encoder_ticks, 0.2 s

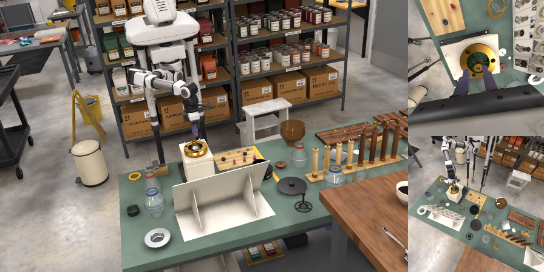R joints 44 111 -95 88 -69 87 131, 791 10 287, -2 0 -100, 100 2 -2, 29. Torso joints 676. Base. Camera 2341 -200 1117, -87 14 -48, 22 97 -12
2547,3306,971,3049,1267,3040,3541,29,676,0,0,2048

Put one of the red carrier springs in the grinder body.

2538,3283,992,3074,1241,3046,3314,24,676,0,0,2048
